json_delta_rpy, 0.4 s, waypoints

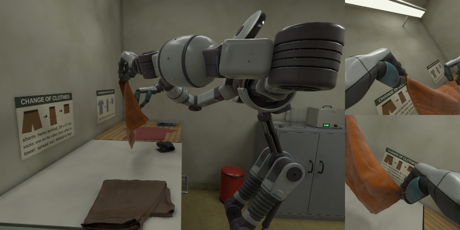R 706 -120 1141, 33 29 -90, 88 25 40, 0, tips 21 47 153, 30 63 155, 6 64 154. L 696 199 1321, 54 -61 -58, -46 36 -81, 0, tips 23 -47 154, 31 -64 156, 9 -58 153. Base. Camera 429 1073 1291, 5 -99 -16, -100 -5 2

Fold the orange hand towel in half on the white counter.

{"right": {"position": {"x": -4.4, "y": -12.8, "z": 13.5}, "rotation": {"roll": -3.3, "pitch": -6.7, "yaw": -6.6}, "thumb": {"thumb_x": 5.1, "thumb_y": 36.7, "thumb_z": -16.9}, "index": {"index_x": -2.4, "index_y": -26.4, "index_z": -13.1}, "middle": {"middle_x": 1.1, "middle_y": -9.9, "middle_z": -5.4}}, "left": {"position": {"x": -1.9, "y": 6.8, "z": -24.9}, "rotation": {"roll": 0.5, "pitch": 0.9, "yaw": 9.0}, "thumb": {"thumb_x": 3.0, "thumb_y": -38.0, "thumb_z": -17.4}, "index": {"index_x": -3.4, "index_y": 28.2, "index_z": -12.8}, "middle": {"middle_x": -2.0, "middle_y": 9.1, "middle_z": -5.0}}, "base": {"forward": 0.0, "left": 0.2, "turn_left": 0.0}}
